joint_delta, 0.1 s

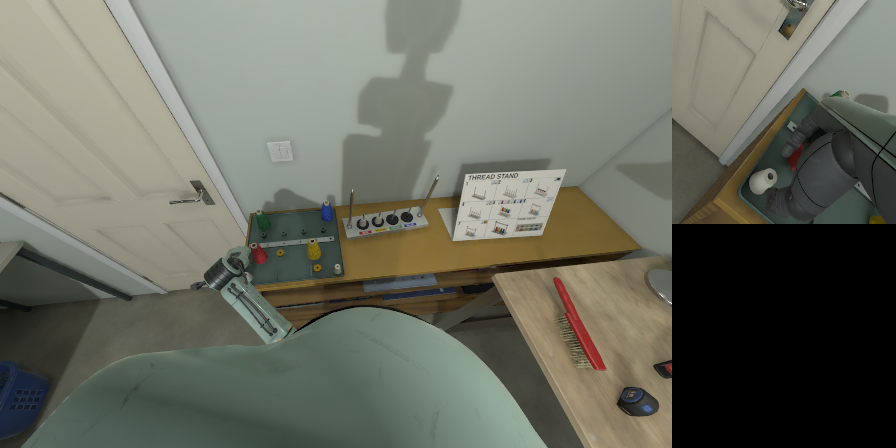R joints -74 8 104 -21 -81 33, 284 499 72, 0 0 -100, 79 62 0, 29, tips 20 23 148, 20 90 150, 8 52 90, -13 48 80. Torso joints 744. Base. Head 24 54. Camera 97 30 865, 54 24 -81, 41 -91 0

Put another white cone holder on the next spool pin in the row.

R500498493500508503498t500503500i500497500m500500500r500500500 B500500500
